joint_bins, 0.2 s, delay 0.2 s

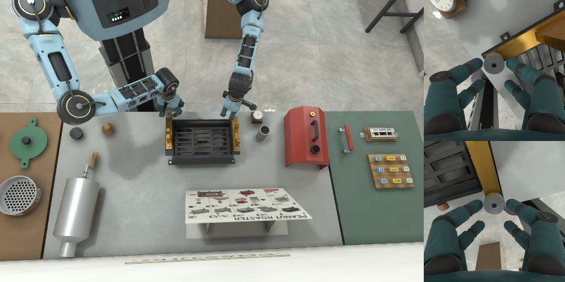R joints 64 16 -107 103 59 -75 -128, 307 7 959, 0 0 -100, -72 -69 0, 31, tips 18 -24 131, 19 24 132, -19 23 131, -19 -23 131. L joints 44 46 -70 95 58 -78 166, 446 220 958, 1 0 -100, 48 -88 0, 31, tips 19 24 131, 19 -24 131, -19 -24 131, -19 24 131. Torso joints 913. Base. Camera 803 -208 2026, -25 25 -93, 55 83 8

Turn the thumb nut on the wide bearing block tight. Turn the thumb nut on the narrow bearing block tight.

120 129 137 125 122 123 176 16 128 133 123 128 115 119 128 116 120 128 140 120 131 132 123 129 131 132 75 19 128 127 126 128 134 123 128 135 123 128 122 124 128 128 128 128
